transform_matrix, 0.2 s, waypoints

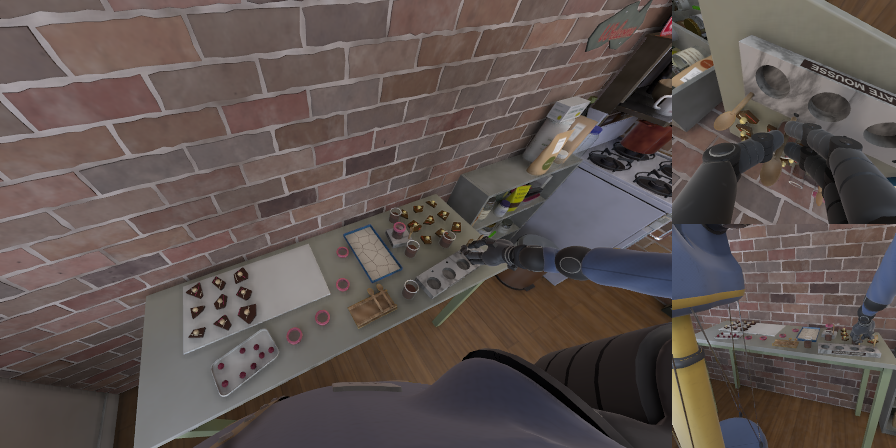R 566 -667 88, 68 5 -73, -44 82 -35, 0, tips 0 -12 177, 15 10 178, -15 11 179. Base. Camera 128 -26 884, 64 -12 -76, -19 -98 -1
matrix: -0.587 -0.445 0.676 0.566 -0.566 0.823 0.050 -0.667 -0.579 -0.353 -0.735 0.088; gripper: 0.000; thumb: 0.000 -0.012 0.177; index: 0.015 0.010 0.178; middle: -0.015 0.011 0.179
base: 0.000 0.000 0.000

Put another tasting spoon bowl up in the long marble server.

matrix: -0.587 -0.438 0.681 0.566 -0.561 0.827 0.047 -0.667 -0.583 -0.354 -0.731 0.079; thumb: 0.000 -0.011 0.176; middle: -0.015 0.008 0.178
base: 0.000 0.000 -0.001
